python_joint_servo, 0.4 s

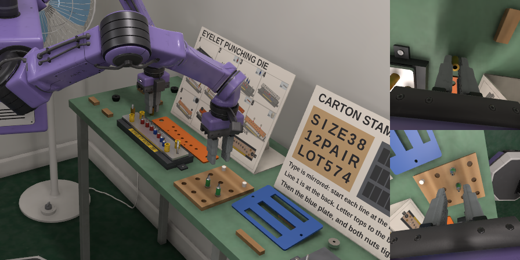R joints 133 32 27 94 -31 -68 -52, 540 -261 127, 0 0 -100, -98 -18 0, 30. L joints 131 13 13 107 -28 -36 -29, 476 215 26, 0 0 -100, 94 33 0, 14. Torso joints 708. Base. Camera 80 -1436 902, 28 83 -49, 96 -27 8
right.servo_j([2.323, 0.552, 0.468, 1.643, -0.547, -1.185, -0.908])
right.gripper.move(0.030)
left.servo_j([2.287, 0.225, 0.233, 1.863, -0.488, -0.633, -0.507])
left.gripper.move(0.014)
torso.move(0.708)
base.move(0.000, 0.000, 0.000)

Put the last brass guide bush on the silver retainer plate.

right.servo_j([2.324, 0.553, 0.467, 1.644, -0.548, -1.184, -0.907])
left.servo_j([2.330, 0.238, 0.238, 1.880, -0.469, -0.669, -0.506])
left.gripper.move(0.008)
